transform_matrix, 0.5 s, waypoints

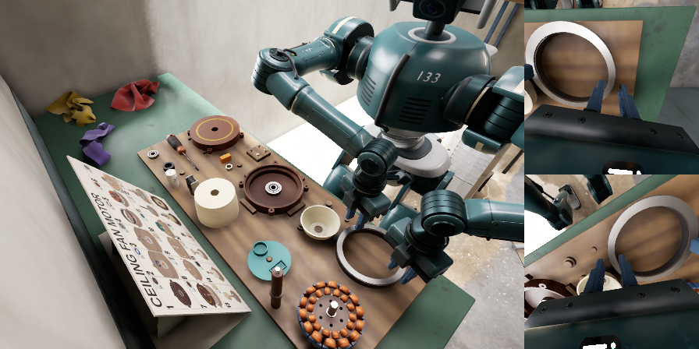R 332 102 891, 0 0 -100, 26 97 0, 26. L 369 249 891, 0 -1 -100, 24 97 -1, 26. Base. Camera 780 286 1485, -45 -55 -71, -76 64 -1
right matrix: -0.966 0.257 -0.003 0.332 0.257 0.966 0.002 0.102 0.003 0.002 -1.000 0.891; gripper: 0.026
left matrix: -0.970 0.243 -0.002 0.369 0.243 0.970 -0.010 0.249 0.000 -0.011 -1.000 0.891; gripper: 0.026
base: 0.000 0.000 0.000

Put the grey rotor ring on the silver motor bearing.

right matrix: -0.966 0.257 -0.003 0.335 0.257 0.966 0.002 0.102 0.003 0.002 -1.000 0.863
left matrix: -0.970 0.243 0.007 0.371 0.243 0.970 -0.001 0.247 -0.007 0.001 -1.000 0.863
